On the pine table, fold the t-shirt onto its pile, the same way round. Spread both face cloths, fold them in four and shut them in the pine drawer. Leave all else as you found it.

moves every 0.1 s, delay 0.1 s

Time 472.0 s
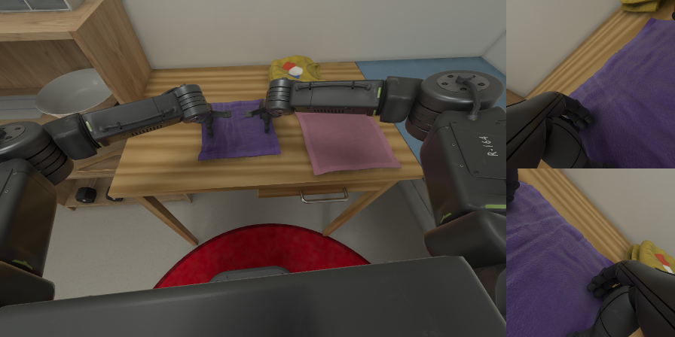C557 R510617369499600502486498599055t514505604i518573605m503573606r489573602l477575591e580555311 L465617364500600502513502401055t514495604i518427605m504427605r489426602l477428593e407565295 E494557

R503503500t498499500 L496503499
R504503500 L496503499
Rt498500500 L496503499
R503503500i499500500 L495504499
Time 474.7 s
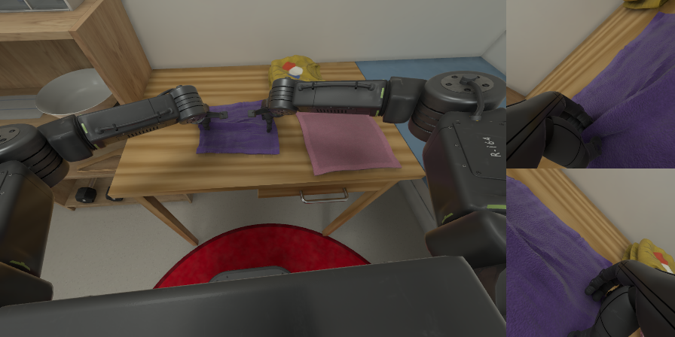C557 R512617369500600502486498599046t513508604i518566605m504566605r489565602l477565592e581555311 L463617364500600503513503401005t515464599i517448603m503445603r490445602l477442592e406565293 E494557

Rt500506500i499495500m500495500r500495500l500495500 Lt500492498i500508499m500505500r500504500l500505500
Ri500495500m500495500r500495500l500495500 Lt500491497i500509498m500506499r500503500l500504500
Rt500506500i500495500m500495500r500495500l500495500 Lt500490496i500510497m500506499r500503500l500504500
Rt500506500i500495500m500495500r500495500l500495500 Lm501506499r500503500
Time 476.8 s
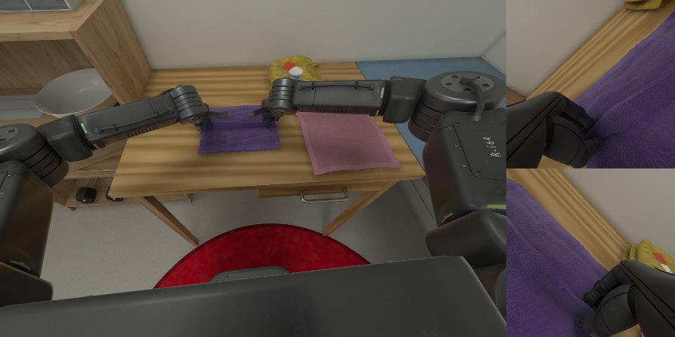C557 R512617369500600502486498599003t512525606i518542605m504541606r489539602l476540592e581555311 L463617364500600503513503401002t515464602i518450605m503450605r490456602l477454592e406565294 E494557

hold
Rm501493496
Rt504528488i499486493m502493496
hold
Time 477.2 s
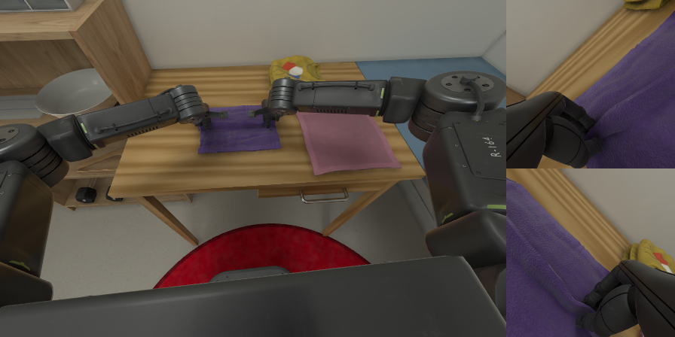C557 R512617369500600502486498599001t511528605i517541605m502541605r489538603l476540592e581555311 L463617364500600503513503401002t515464602i518450605m503450605r490456602l477455592e406565294 E494557

Rt504528488m501492496
L500504499
R500504500
hold
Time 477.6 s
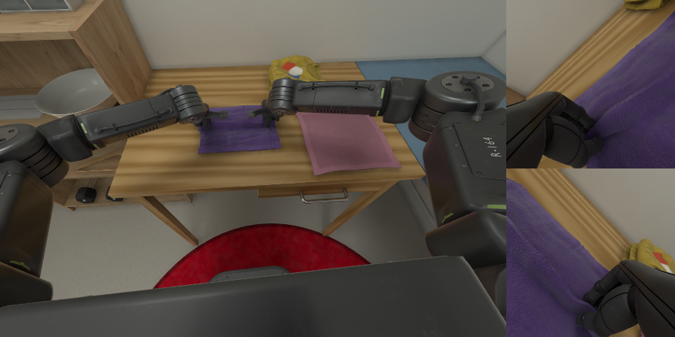C557 R512617369500600502486498599000t512528605i518542605m502541605r489538603l476540592e581555311 L463617364500600503513503401002t515464602i518450605m503450605r490456602l477455592e406565294 E494557

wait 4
L500505499
Lt500484493
L500504499
R501503500
hold
R501504500
hold
hold
Lm501508497
hold
Lr500501500
hold
R501503499
hold
hold
hold
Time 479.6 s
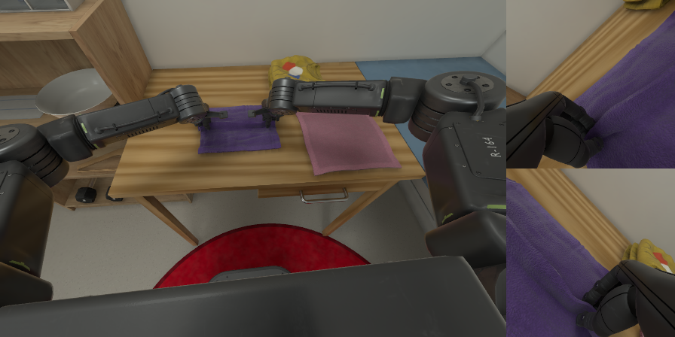C557 R512617369500600502486498599000t512528605i518542605m502541605r489538603l476540592e581555311 L463617364500600503513503401002t515464602i518450605m504451605r490457602l477455592e406565294 E494557

R501502500 L500503499
R501500500 L500501499
R501496500 L500497499
R500493500500501500500 L500494499
R500489499 L500489500l500501500
R500486499 L500486500
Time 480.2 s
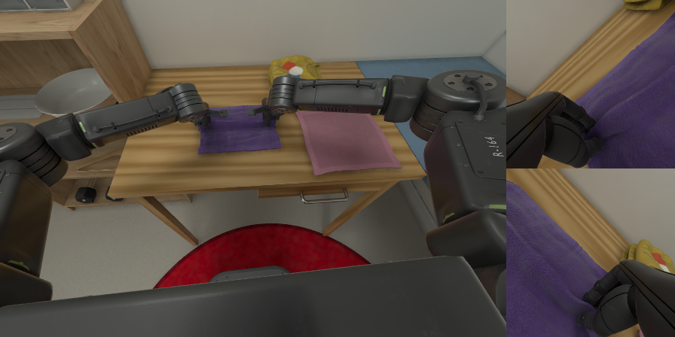C557 R512615369500600502486498599000t512529605i518541605m502541605r489538603l476540592e581554310 L463616364500600502513502401002t515464602i518450606m504450606r490457602l477455592e405565293 E494557

R500484499 L500484500
R500484500501501500500 L500484500
R500485501 L500484501500501500500e501488503
R500485501 L500484501e499484502
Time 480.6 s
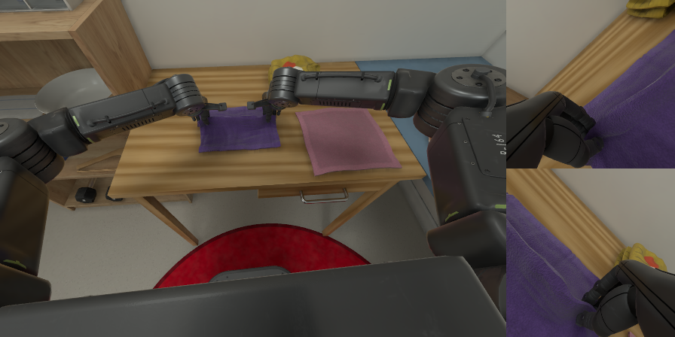C557 R512610369500600502487498599000t512529605i518541605m502541605r489538603l476540592e582552310 L463610364500600502513502401002t515464602i518450606m504450606r490457602l477456592e405563293 E494557

R500485502501501500500 L500484502e499482502
R500485502502501500500 L500484503501501500500e501483503
R500485503 L500485504502501501500e502486503
R500485504503501500500 L500485504503501501500
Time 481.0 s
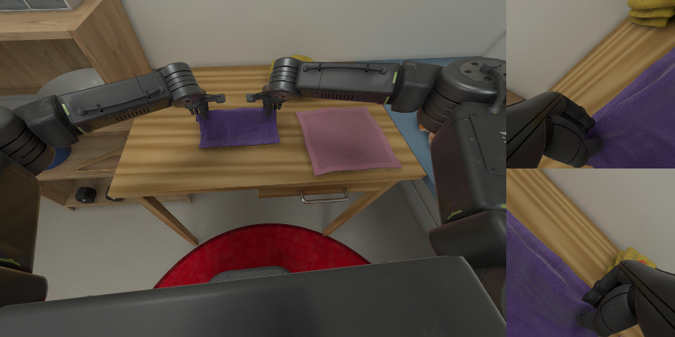C557 R512605370500600503488497599000t512529605i518541605m502541605r489538603l476540592e582550310 L463606365500600503512503401002t515464602i518450606m504451606r490457602l477456592e405557294 E494557

R499485505503501500500 L499485505504501501500
R499485506504501500500 L499485505504502500500
R499485506504500501500 L499485506504502500500
R499485507505500501500 L499485506505501500500
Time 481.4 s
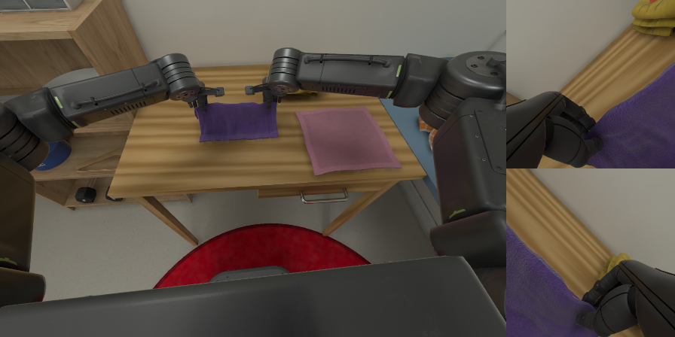C557 R512600372500600507489493599000t512529605i518542605m502541606r489538603l476540592e582548310 L463600367499600507510507401002t515464602i518450606m504450606r490457602l477456592e405555294 E494557

R500485506505501501500e499492500 L499486506505500501500
R500486506505501500500e499492500 L500486506506500501500
R499486505506501500500e499493500 L500486506506500501500
R499486506507501501500e499494500 L500486506507500501500
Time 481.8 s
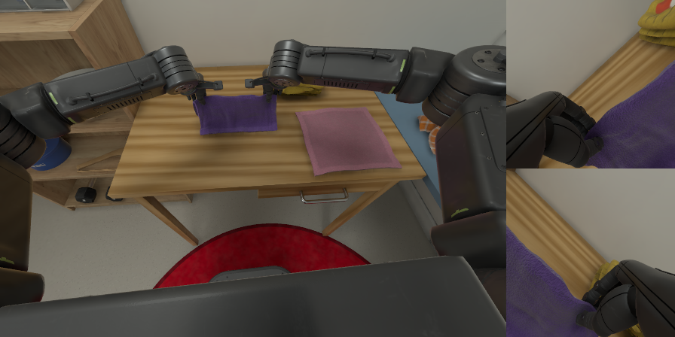C557 R511595374499599512490488599000t512529605i518542605m502541606r489538603l476540592e582546310 L462596369499599512509512401002t516464602i518449606m504450606r490457602l477456592e405553294 E494557

R499486506508501501500 L499486506508500501500
R500486506509501501500 L499486506509500501500
R500488505509501501500 L499488506509500500500
R499490505508501501500 L499490505508500500500
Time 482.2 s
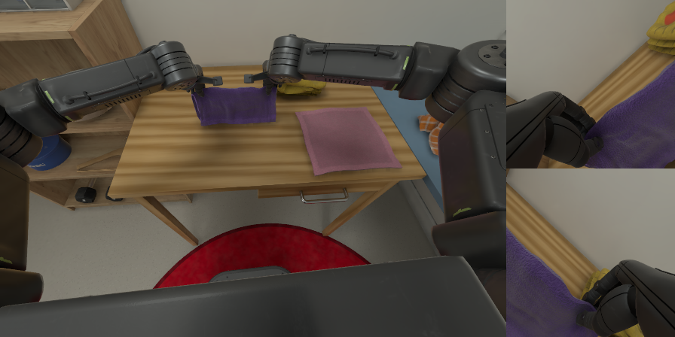C557 R511590377498598521491479597000t512529605i518542605m502541606r489538603l476540592e582544310 L462590372497598521509521403002t516464602i518449606m504450606r490457602l477456592e404552294 E494557

R499492504507500501500 L500493503506500500500
R500495503505500500500 L500494502505500501500
R500497501503500500500
hold
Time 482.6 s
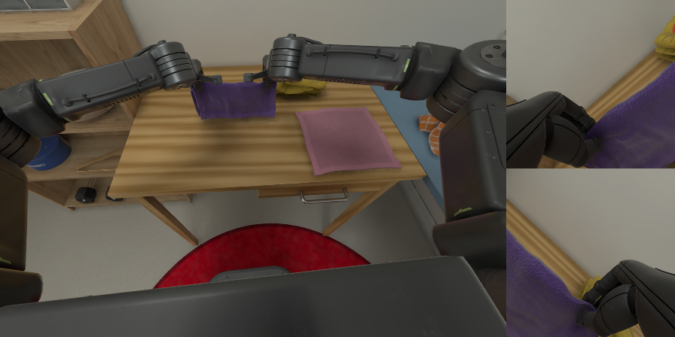C557 R511587379498596528492472596000t512529605i518542605m502541606r489538603l476540592e582544310 L462588374497596527509528404001t516464602i518449606m504450606r490457602l477456592e404552294 E494557

hold
hold
hold
hold
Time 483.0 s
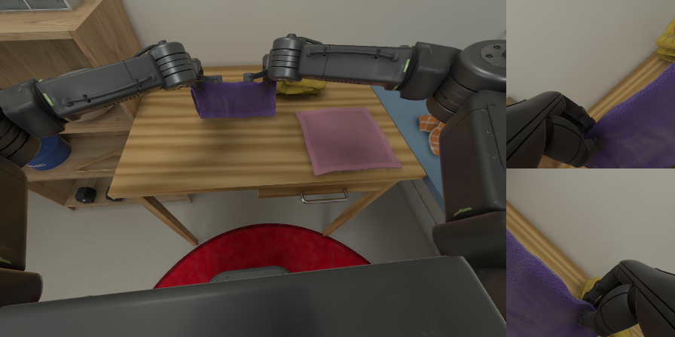C557 R511587379498596529492471595000t512529605i518542605m502541606r489538603l476540592e582544310 L462587374497596529509529405001t516464602i518449606m504450606r490457602l477456592e404552294 E494557

hold
hold
hold
hold
hold
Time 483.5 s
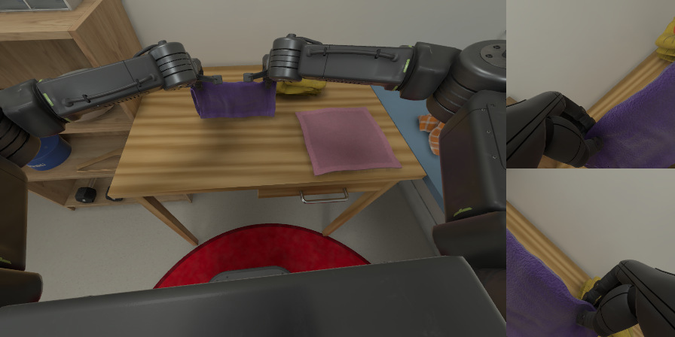C557 R511587379498596529492471595000t512529605i518542605m502541606r489538603l476540592e582544310 L462587374497596529509529405001t516464602i518449606m504450606r490457602l477456592e404552294 E494557

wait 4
R500501499502500500500 L500501499502500500500
R501501499503500500500 L500501499503500500500
R501502499505500501500 L500502499505500500500
R501503498507500501500 L500503499507500500500
R500504498509500501500 L500504499509500501500
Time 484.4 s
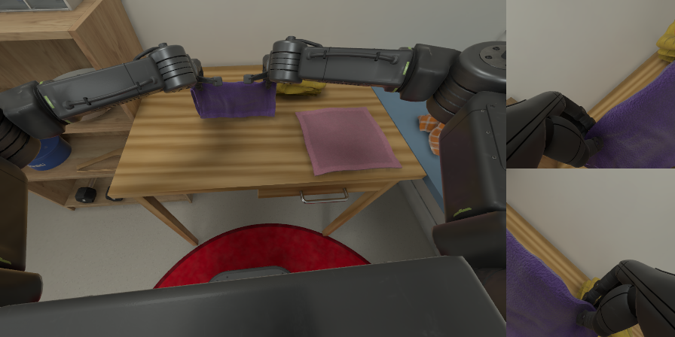C557 R511587379498595532492468595000t512529605i518542605m502541606r489538603l476540592e583545310 L462587374497595531509531405001t516464602i518449606m504450606r490457602l477456592e403552293 E494557

R500505499511500501500 L500505499511500501500
R500505499511500501500 L499506499511500501500e498506498
R501506498511500501500 L499506499511500501500
R501506498510500501500 L500506498510500501500
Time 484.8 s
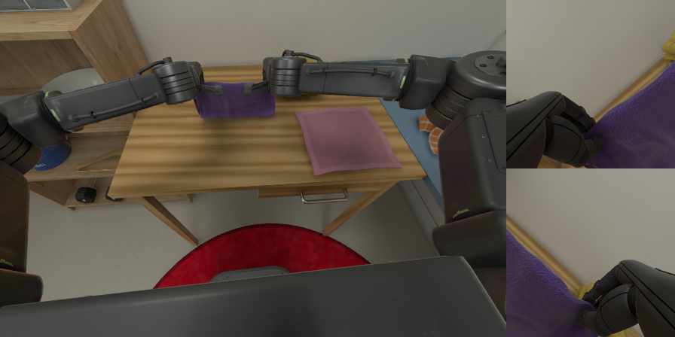C557 R511588379497591542492458591000t512529605i518542605m502542606r489538603l476540592e584548309 L462588375496591541508542409001t516464602i518449606m504450606r490457602l477456592e402555293 E494557

R501507497509500501500 L500506498510501501500i498515494
R500508498509500501500 L501506498509501500500
R500508498508500501500 L500506498508501500500
R500508496507500501500e502506499 L500508496507500500500
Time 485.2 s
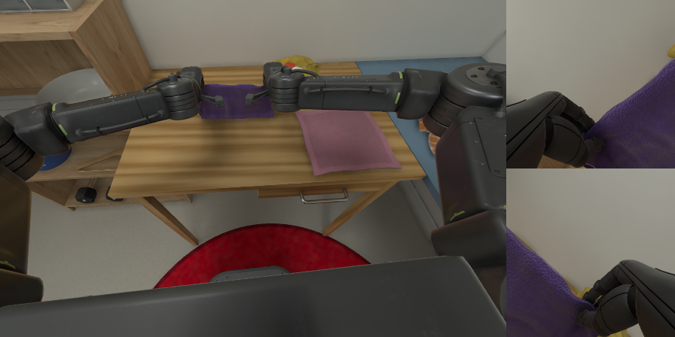C557 R511590379496586551493449585000t512530605i518542605m501542606r489538603l476540592e585551309 L462590375495586551507552415001t515464602i517449606m504450606r490457602l477456592e401558291 E494557

R501508495507499501500e502504499 L500508494507500501500
R501508492507499501500e504505498 L500509492506500501500
R501509489506499501500 L501509489506501501500
R502510487505499500500 L501510487506501500500
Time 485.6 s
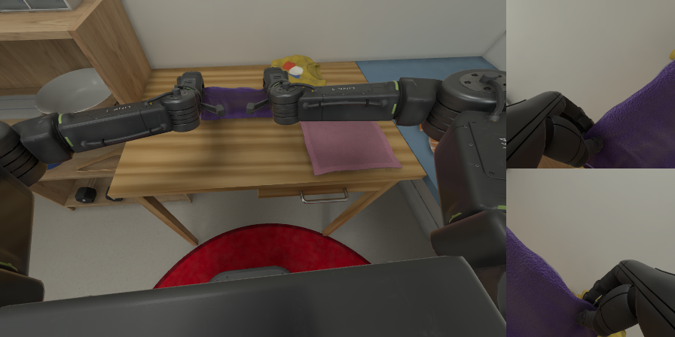C557 R511592378494581558493442581000t512530605i518542606m501542606r489538603l476540592e585553309 L462592374495581558507558419001t515464602i516449606m504450606r490457602l477456592e401561290 E494557

R502510485505499500500 L501511485505501500500
R502510484504499500500 L501510485504501500500
R501510485504499501500 L501510485503502500500e496505495
R501510486503498501500 L501510486503502500500e495503495
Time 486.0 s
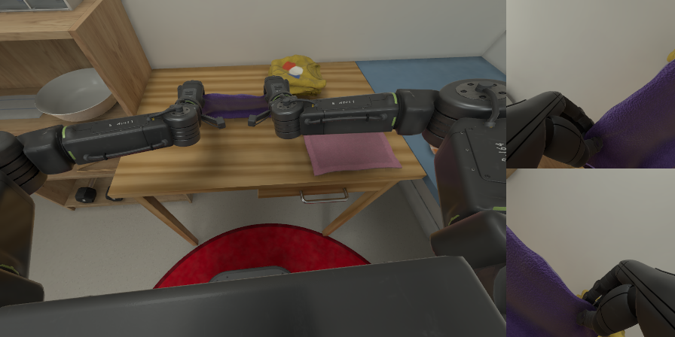C557 R512595375494578562492438578000t512530605i518542606m501542606r489538603l476540592e587556307 L462595370496578562506562422001t515463602i516449606m504450606r490457602l477456592e399565288 E494557

R502510487 L501510487
R502510488501498500500 L501510487
R501510488 L501510488501501500500
R501510488501498500500 L501510488501502500500
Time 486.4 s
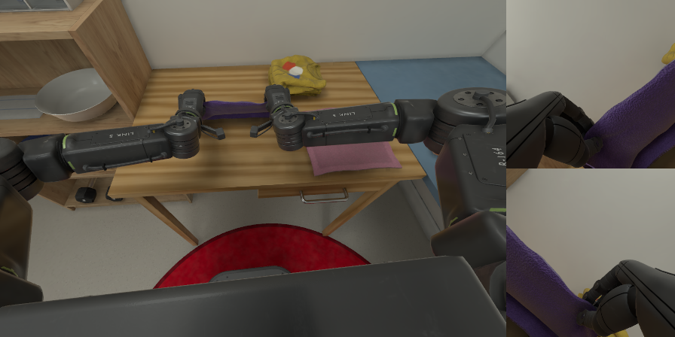C557 R512598370492576564491435576000t512530605i518543606m501542606r489538603l476540592e589559306 L463598366497576564504565424001t515463602i516449606m504450606r490457602l477456592e398566287 E494557

R501510488 L501510489
R502510489 L501510489
R502510489501499500500 L501510489500501500500
R501511489501498500500 L501510489501502500500
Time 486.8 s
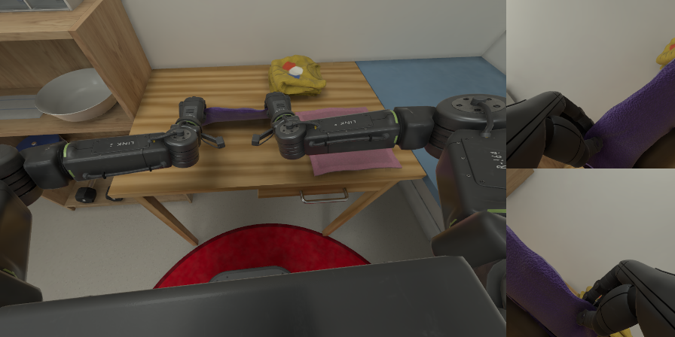C557 R512601367491576565490435575000t512530605i518543606m501542606r489538603l476540592e590561305 L463601363498576565503565424001t515463602i516449606m504450606r490457602l477456592e397568285 E494557

R501510489e503502498 L501510488
R501510489e502500499 L501510488501502500500
R501510488500498500500e503501498 L501510488
R501510488 L500510489
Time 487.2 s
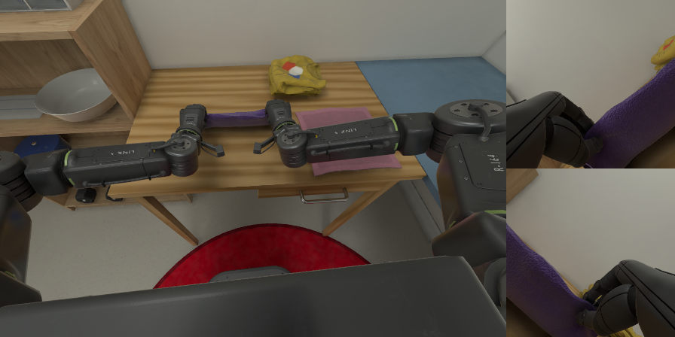C557 R512604364490575565489434574000t512530605i518543606m501542606r489538603l476540592e591563304 L463604359499575566502566425001t515463602i516449606m504450606r490457602l477456592e395570284 E494557

R501510488501498500500 L501510488501502500500
R501510488 L501510488
R501510488501499500500 L501510488501502500500
R502509488501499500500 L501510489
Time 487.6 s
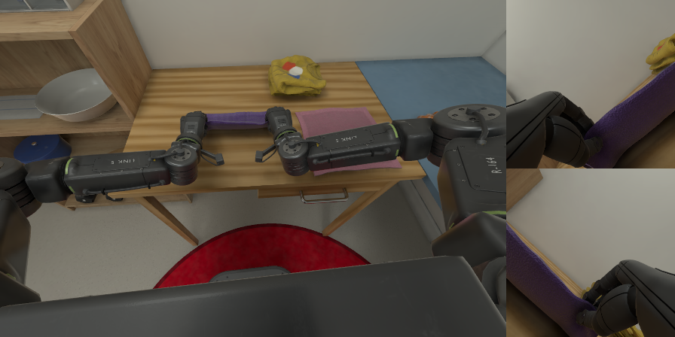C557 R513607360489575565487434574000t512530605i519543606m501542606r489538603l476540592e592565304 L464607356500575566501566425001t515463602i516449606m504450606r490457602l477456592e395572282 E494557

R502510488501498500500 L501510489501501500500e498501498
R502510489 L501509488501501500500
R501510489501498501500 L501509488501502500500
R501509490e504511494 L501509489
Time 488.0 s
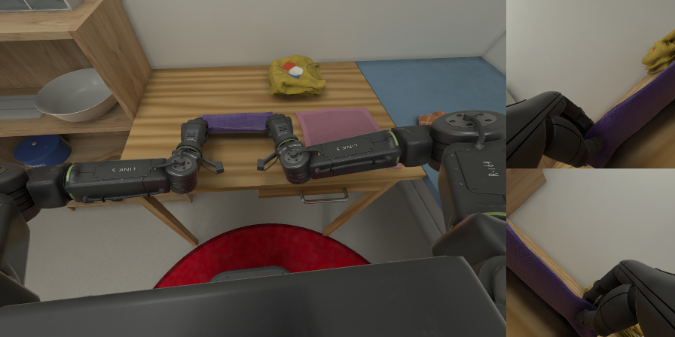C557 R513610356488574566486433573000t513530605i519543606m501542606r489538603l477540592e593567302 L464610352501574567499567426001t515463602i516449606m504450606r490457602l477456592e394574281 E494557

R501508490501499500500e505512493 L500508491501501500500
R501506492501499500500e504512493 L500506493
Re504509494 L500505494
R500503497
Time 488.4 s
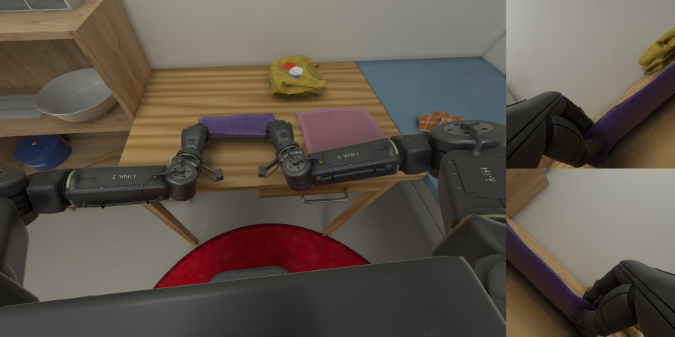C557 R513613353486574566485432572000t513530605i519543606m501542606r489538603l476540592e594571300 L464613349502574568498568426001t515463602i516449606m504450606r490457602l477456592e393575280 E494557

R500502498501500500500
hold
hold
hold
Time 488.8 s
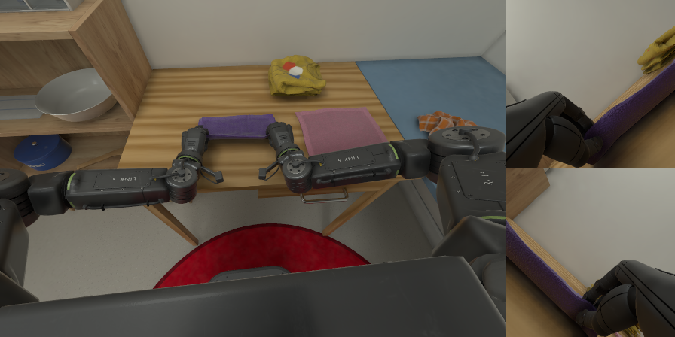C557 R513614352486573567485432572000t513530605i519543606m501542606r489538603l476540592e594573299 L464614348502573568498568427001t515463602i516449606m504450606r490457602l477456592e393575279 E494557

Rt503525489
Rt502517493i498492496m502498497r499506501l499505501 Lt500493497i501509497m500503498r500496501l499495501
R501500499t501500498i499509501m502511500r499515501l498515501e502503497 Lt498508501i502498499m500495499r500489501l499489501
Rt500488500i499513500m501517500r500523500l499521501e504504496 Lt498518503i501490500m500489500r500486500l499484500
Rt500485500i500517500m501518500r500516500l501519499 Lt498520503i501489500m500489500r500484500l500486499
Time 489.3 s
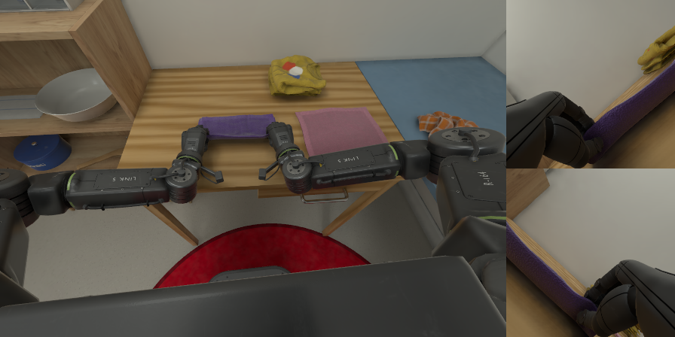C557 R513614352486573567485432571004t513531604i517547606m503547606r488547603l475548593e594573299 L464614348502573568498568427006t514466602i517448605m504448605r490451603l476449593e393575279 E494557

Rt500486501i500515499m501513499r502507499l502511499 Lt499516502m500492500r500490499
Rt500494500i500508499m501505499r501505499l502505499 Lt499507500l501495499
Lt500501500i500499500
Ri500499500 Li500501500
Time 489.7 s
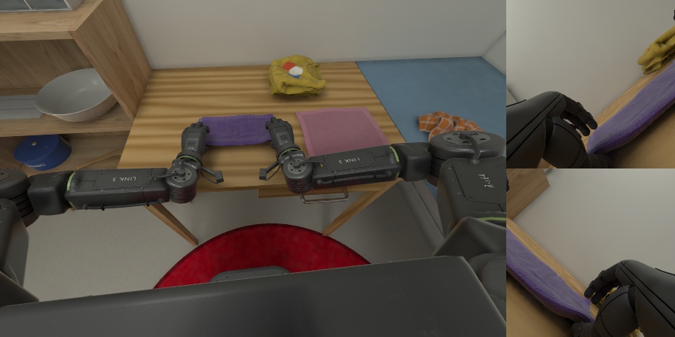C557 R514614352486573567485432571033t513517604i517562605m504562605r490560602l477563592e595574298 L464614348502573568498568427033t513484605i518438606m504438605r490438602l477437591e393575279 E494557

hold
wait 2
Re501503498
R500500499 L500500498
R500500498e502507495
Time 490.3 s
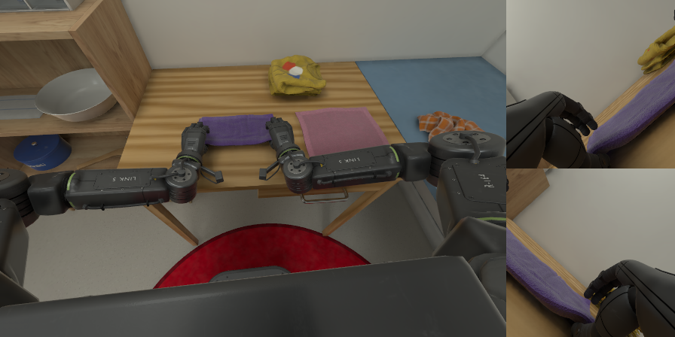C557 R514613352486573567485432571032t513516604i517561605m504562605r490562602l477564592e595574298 L464614348502573568498568427032t513483605i518439606m504438605r490438602l477436591e393575279 E494557

Re502507495
hold
hold
R500500499
